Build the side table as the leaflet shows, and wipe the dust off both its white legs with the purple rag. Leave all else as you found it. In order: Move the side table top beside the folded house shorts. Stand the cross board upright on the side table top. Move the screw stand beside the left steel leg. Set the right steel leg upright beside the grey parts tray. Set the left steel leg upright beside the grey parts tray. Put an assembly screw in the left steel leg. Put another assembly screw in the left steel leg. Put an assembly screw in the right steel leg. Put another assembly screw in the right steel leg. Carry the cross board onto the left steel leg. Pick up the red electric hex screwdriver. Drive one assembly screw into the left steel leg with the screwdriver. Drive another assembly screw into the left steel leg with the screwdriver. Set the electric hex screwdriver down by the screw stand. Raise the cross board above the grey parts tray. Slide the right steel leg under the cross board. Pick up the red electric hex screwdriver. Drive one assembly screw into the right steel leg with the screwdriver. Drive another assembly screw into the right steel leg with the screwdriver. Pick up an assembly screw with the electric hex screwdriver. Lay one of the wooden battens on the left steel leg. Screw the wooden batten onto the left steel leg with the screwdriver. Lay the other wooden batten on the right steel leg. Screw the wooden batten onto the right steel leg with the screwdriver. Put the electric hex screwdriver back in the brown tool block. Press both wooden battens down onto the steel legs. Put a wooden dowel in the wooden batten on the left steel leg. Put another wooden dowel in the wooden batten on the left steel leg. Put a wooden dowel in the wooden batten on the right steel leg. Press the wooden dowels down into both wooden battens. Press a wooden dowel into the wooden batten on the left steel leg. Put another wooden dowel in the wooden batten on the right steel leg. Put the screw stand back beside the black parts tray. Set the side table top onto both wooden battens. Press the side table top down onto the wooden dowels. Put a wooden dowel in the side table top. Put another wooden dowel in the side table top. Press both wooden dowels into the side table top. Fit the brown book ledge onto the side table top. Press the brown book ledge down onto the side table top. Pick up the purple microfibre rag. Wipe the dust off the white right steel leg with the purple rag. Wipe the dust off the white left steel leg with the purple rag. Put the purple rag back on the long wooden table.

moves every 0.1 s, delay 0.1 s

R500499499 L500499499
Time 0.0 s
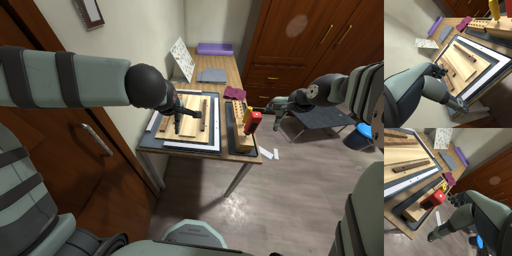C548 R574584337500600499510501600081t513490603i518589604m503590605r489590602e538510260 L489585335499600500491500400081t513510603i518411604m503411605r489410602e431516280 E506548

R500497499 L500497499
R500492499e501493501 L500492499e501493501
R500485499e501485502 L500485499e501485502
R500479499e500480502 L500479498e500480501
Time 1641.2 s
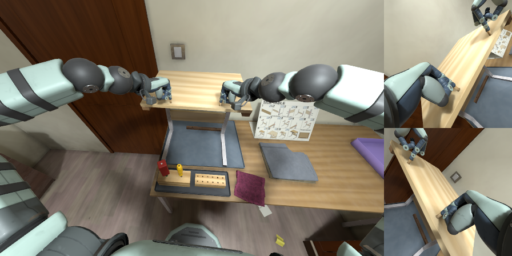C547 R530575353478594527463466586000t518537567i515540604m505537562r491534555e600533272 L479576359526594524451534420000t518463567i515461604m505463562r492466555e401537283 E506548

R501514501 L500514501
R501515501i500501500 L500515501
R501516501 L499516501i499498501
R501516501
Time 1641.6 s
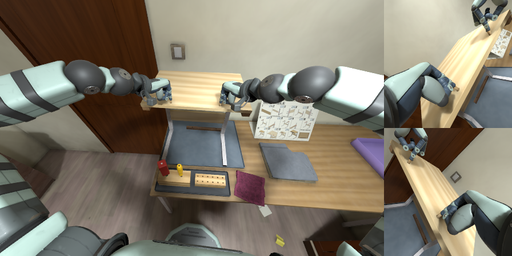C547 R530576354478593528463465586000t518537567i515539604m505537562r491534555e601534272 L479577360526593524451535420000t518463567i515462604m505463562r492466555e401537283 E506548

Li499496501
L500515502
Li499496501
hold
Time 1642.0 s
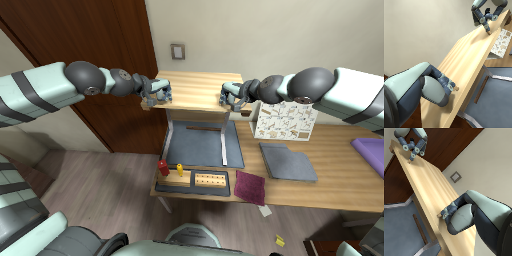C547 R530576354478593528463465586000t518537567i515539604m505537562r491534555e601534273 L479577360527593524451535420000t518463567i515461604m505463562r492466555e401538284 E506548

hold
Li499495501
Ri499502500
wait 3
R501516502 L500515502i499495502
R501517502i499502500 L500517502
R501518502i499503500 L500518502i499496501
R501519502i499503500 L500519503
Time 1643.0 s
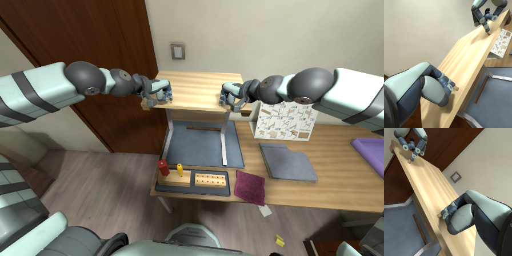C547 R530577354478593528463465586000t518537567i515540604m505537562r491534555e601534273 L479577360527593525452535420000t518463567i514459605m505463562r492466555e401538284 E506548

R501520502i499504500 L500520504i499495501
R501522503i499504500 L500521504
Ri499504500 L500522504i498494502
R501523504i499504500 L499521505i500501500
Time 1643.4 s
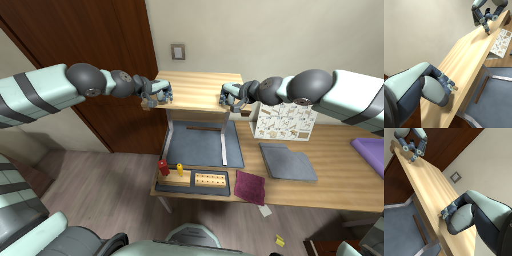C547 R529577354477593529463464586000t518537567i514542605m505537562r491534555e601534273 L479580360526594524451534420000t518463567i513451607m505463562r492466555e400539285 E506548

Ri499504500 Li501506499
Li501507498
Li501508498
Ri499505500
Li501508498
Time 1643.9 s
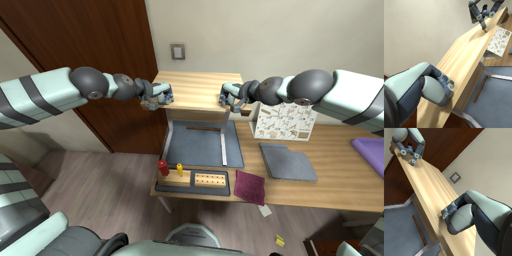C547 R529577354477593529463464586000t518537567i514542605m505537562r491534555e601534273 L479580360526593524451535420000t518463567i513454606m505464562r492466555e400539285 E506548

Li501509497
Li501509497
Li502510497
Ri499505501 Li502511497
Ri499506501 Li502512496
Ri499506501
Ri499506501 Li502513496
R500523503i499506501 L498511503i502513495
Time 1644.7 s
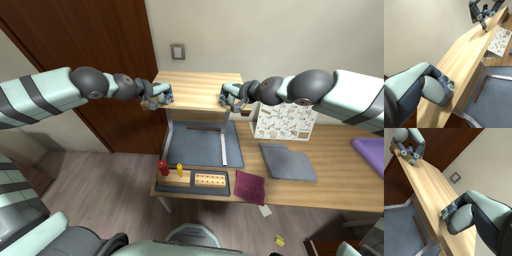C547 R529577354477593529463464586000t518537567i514542605m505537562r491534555e601534273 L479580360526593525451535420000t518463567i514455606m505464562r492466555e400539285 E506548

R500521503i499506501 L499509502
R501516502i499506501 L499505501i502513495
R501510501 L500501499
R500504501i499507501 L501495498
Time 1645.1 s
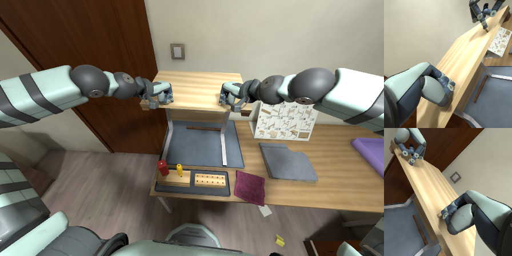C547 R529576353477593528463465586000t518537567i514542605m505537562r491534555e600534272 L480580360526594524451534419000t518463567i517461604m505463562r492466555e401538284 E506548

R500497499i499507501 L500488497i499508496
R502488494i499507501 L498479495i498505498
R503478489 L495473490i500506497
R503473482i500499500 L491471484i500501500
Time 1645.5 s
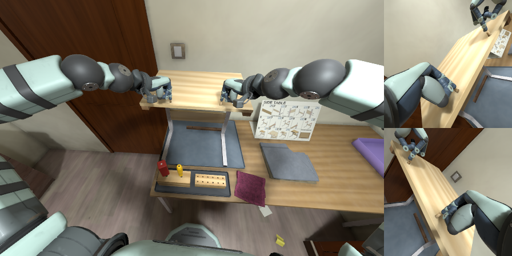C548 R530571350479594526462468587000t518537567i514544606m505537562r491534555e600530266 L479572356525594522451532419000t517464568i516467602m505464562r492466555e401534278 E506548

R504474479i500497499 L490472480i499495502e493496488
R503482484i501497499 L492481484
R502491492e502500498 L496491492
R501497499i500499500 L499497498i499497501
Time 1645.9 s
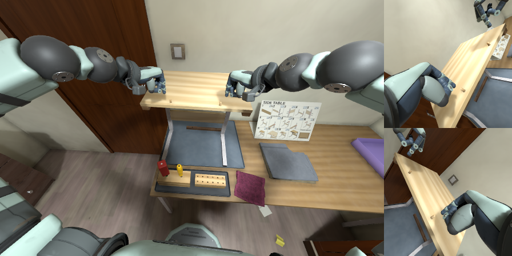C547 R532563345479594526462467587000t518537567i515541605m505537562r491534555e602528264 L476563351525594523451533419000t518463567i515462604m505463562r492466555e399533276 E506548

Ri500499500
hold
R500500497
hold
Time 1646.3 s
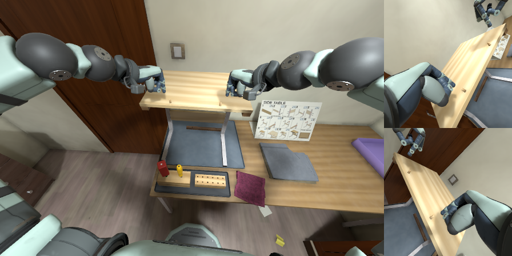C548 R532563345479594526462468587000t518537567i515540605m505537562r491534555e601528262 L476563351525594522451532419000t518463567i514460604m505463562r492466555e399533274 E506548

hold
hold
hold
hold
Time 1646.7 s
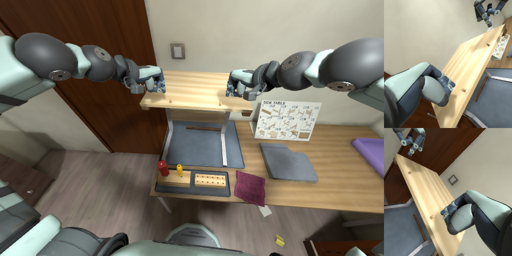C548 R532563345479594526462468587000t518537567i515540605m505537562r491534555e602528263 L476563351525594523451532419000t518463567i514460604m505463562r492466555e399533275 E506548

L500500499
hold
L499500498
hold
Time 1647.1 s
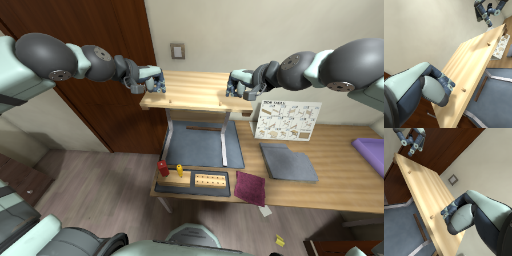C548 R532563345479594526462468587000t518537567i515540605m505537562r491534555e602528263 L475563351525594522451532419000t518463567i514460604m505463562r492466555e399533274 E506548

L500500499
hold
hold
Lt500500502i500497501m500500501
Lt499502515i499485504m500499510
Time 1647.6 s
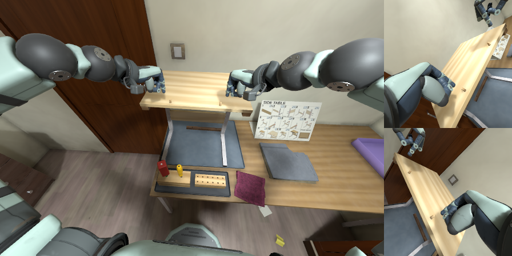C548 R532563345479594526462468587000t518537567i515540605m505537562r491534555e602528263 L475563351525594522451532419000t518463568i514459605m505464562r492466555e399533274 E506548

Lt497516532i501468503m499490527
Lt496536534i502460500m499467539
Lt496544521i505466497m501450531
Li505481496m501458514
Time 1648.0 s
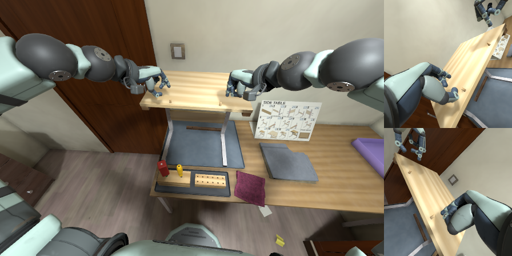C548 R532563345479594526462468587000t518537567i515540605m505537562r491534555e602528263 L475563351525594523451532419054t513494606i516419607m504434603r492466555e399533275 E506548

Lt499517498i504492498m501476502
hold
hold
Rt500501502i500503501m500500501
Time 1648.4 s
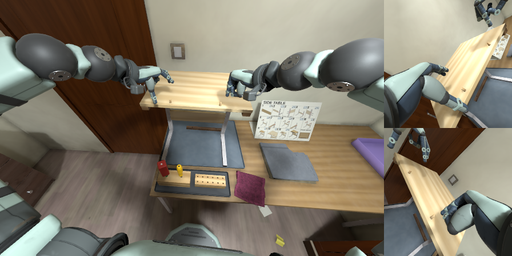C548 R532563345479594526462468587000t518537567i515540605m505537562r491534555e602528263 L475563351525594523451532419081t512510603i520411604m505411606r492466555e399533274 E506548

Rt499499515i499515504m500501510
Rt497484532i501532504m499510528
Rt496464534i504540500m500535539
Rt496456520i504534497m500547530
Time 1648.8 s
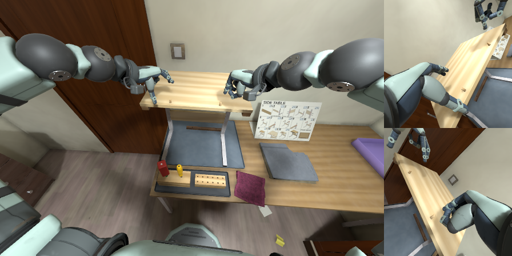C548 R532563345479594526462468587007t516530592i515561608m504540583r491534555e602528263 L475563351525594523451532419081t512511603i520411604m505411606r492466555e399533274 E506548

Rt498468505i505521496m501541514
Rt499483498m501524502
hold
hold
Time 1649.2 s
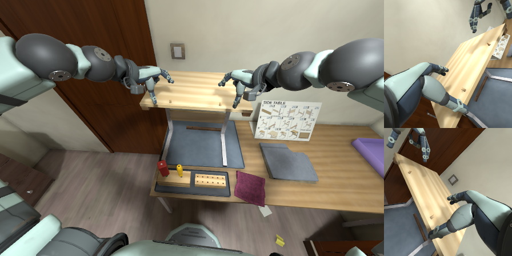C548 R532563345479594526462468587081t513491604i520588605m505588606r491534555e602528263 L475563351525594522451532419081t512511603i520411604m505411606r492466555e399533274 E506548

hold
R504501496500501501500t500507501i500497501m500497500 L503500498500498499500t500492501i500503501m500503500
R510503493499502504500t500510501i500493501m500493500 L506501496500496497500t500489501i500507501m500507500
R522507486497505508500t500512501i500490501m500490500 L514503492499492492500t500487501i500509501m500510500
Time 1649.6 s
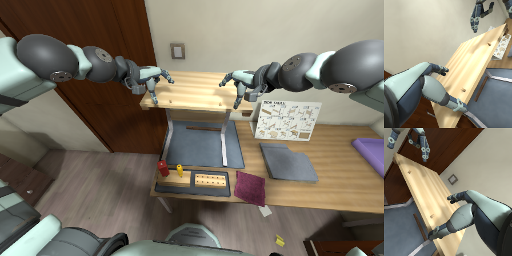C548 R534564343477594526465467588077t513496605i520585606m505587605r491534555e604530261 L477564351526594523454533418077t513504604i520415605m505414605r492466555e399533274 E506548

R533511479496507513500t500511500i500490500m500489500 L521505489498487487500t500488500i500510500m500511500
R541514474495509516500t500504500i500490500m500489500 L527506486498484485500t500494500i500510500m500511500
R545516472495510517500t500504500i500497500m500495500 L529506485498482484500t500495500i500510500m500511500
R545516471495510517500t500503500i500496500m500495500 L529507486498482483500t500496500i500504500m500505500
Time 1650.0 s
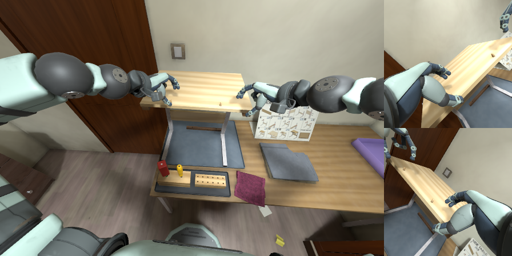C548 R549569334460588524484468593056t513505605i520573606m505574605r491534555e619544248 L487566346540587528482538409053t513493604i520428606m505428606r492466555e403530276 E506548

R543517472494510517500t500506500i500499500m500498500 L528507486498482482500i500504500m500504500
R542517472494510517500t501520498i499492500m500491499r500500499 L525508487498483483500t500491499m500503499
R542517473494510517500t500501500i500499500m500498500r500500501 L521507489498485486500t500499500i500501500m501501500
R539516474495509516500 L515504492499490490500i500501500
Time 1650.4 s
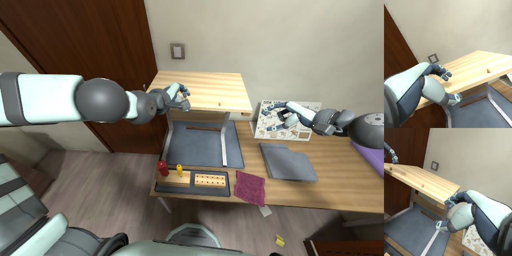C547 R567577322441577524506474596038t513517604i520569606m505568605r491534555e628569232 L499569341551577538514536408043t513487604i520431606m505432605r492466555e417521279 E506548

R534514476495508514500t499491500i500502499r500500501 L508502494499494494500
R522509483496506509500e498528481 L501500497
R510504491498503505500t500498500 L497499499500499499500
R502502496
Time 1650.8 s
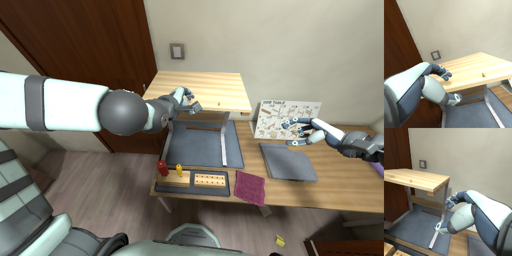C547 R577581315432568526518481597049t512509604i520570605m505570605r491534556e627583223 L501569340553574540521535409046t512490604i520432606m506431606r492466555e421519280 E506548

R500499499500501500500 L498500500
hold
hold
hold
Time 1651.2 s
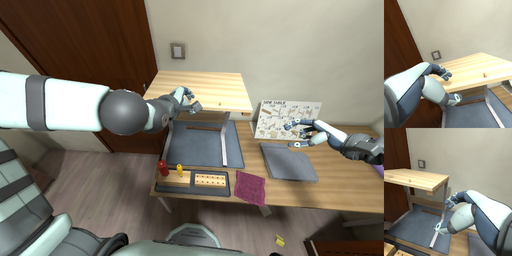C548 R578581315432568527519482596050t513508605i520571605m505570605r491534556e628584222 L501569341553574540521535409046t512490604i520432606m506431606r492466555e422518280 E506548

hold
R496498499 L497499498
L497499498
hold
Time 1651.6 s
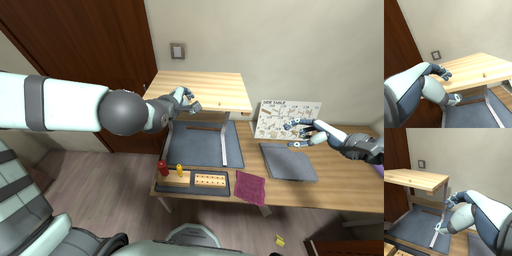C547 R578580315432568527519482596050t513508605i520571605m505570605r491534556e628583223 L501569340553574540521535409046t512490604i520432606m506431606r492466555e422518279 E506548

hold
hold
B503498499
B512493497
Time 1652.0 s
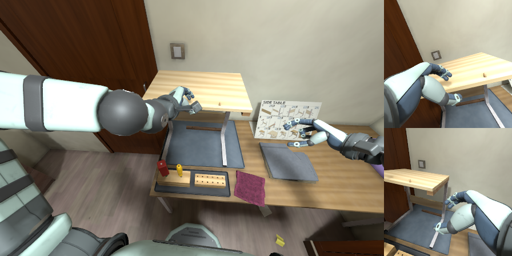C547 R578580315432568527519481596050t513508605i520571605m505570605r491534556e628583223 L501569340553574541521535409046t512490604i520432606m506431606r492466555e422518280 E506548

B524487494
B536481491
B544477489
B547474489
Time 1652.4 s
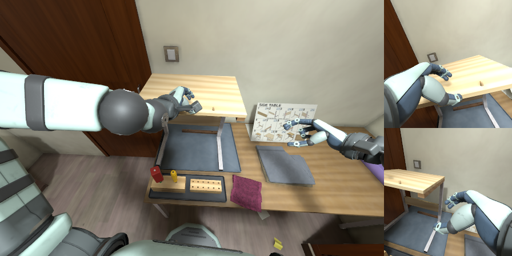C547 R578580316432568527519481596050t513508605i520571605m505570605r491534556e628583224 L501569341554574541521535409046t512490604i520432606m506431606r492466555e423519281 E506548

B545475489
L498498496 B539478490
B530484492
B519490495
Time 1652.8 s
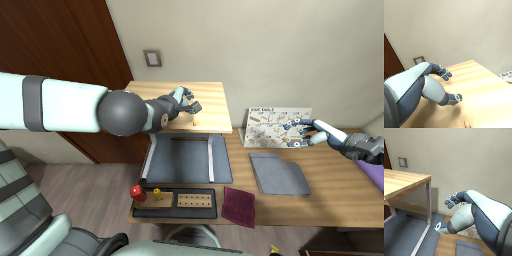C548 R577581314432568526519482596050t513508605i520571605m505570605r491534556e626584220 L500569339553575540521534408046t512490604i520432606m506431606r492466555e420518277 E506548

hold
hold
hold
hold
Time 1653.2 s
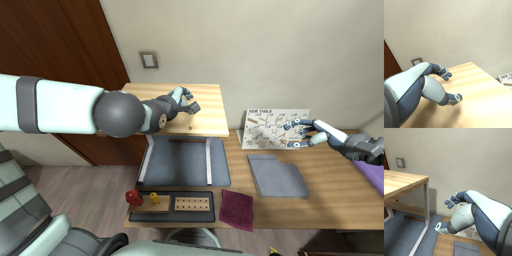C547 R577580314432568527519481596050t513508605i520571605m505570605r491534556e628584222 L500569340554574541521535409046t512490604i520432606m506431606r492466555e421518279 E506548

hold
hold
hold
hold
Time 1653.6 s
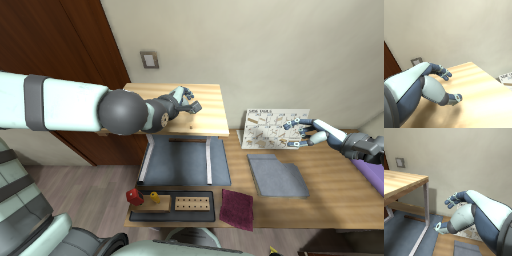C548 R578581315432568527519482596050t513508605i520571605m505570605r491534556e627583222 L501570340553574540521534409046t512490604i520432606m506431606r492466555e421518279 E506548

hold
hold
R499500499 L499500499
R500504500e500503501 L500504500e501504501
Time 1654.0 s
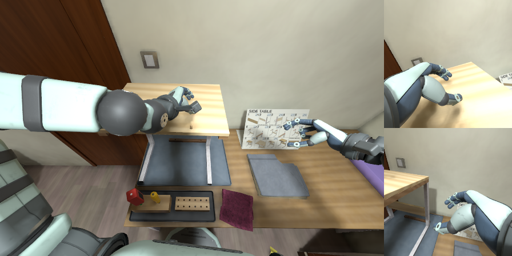C547 R578580315432568527519481596050t513508605i520571605m505570605r491534556e628584223 L501569340553574541521535409046t512490604i520432606m506431606r492466555e422519280 E506548

R499508500e500508501 L499509500e500509501
R499513499e500513501 L499513499e500515500
R498518498e500518500 L498518498e500520500
R498522498e500522500 L498522498e500522501
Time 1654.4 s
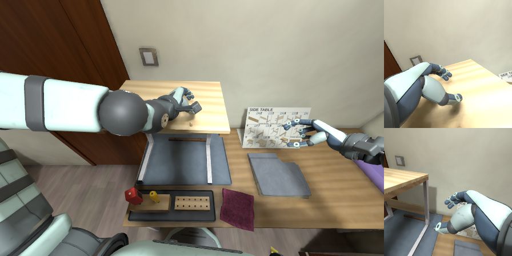C547 R578581315432568527519482596050t513508605i520571605m505570605r491534556e627582222 L501570340553574540521535409046t512490604i520432606m506431606r492466555e422517279 E506548

R499526499e500524499 L498527499e502522504
R499524501e500522499 L500531501e504522506
R500522503e500520500 L502535505t490510502e506522506
R502522505e500520500 L503538508t487518504e508522506
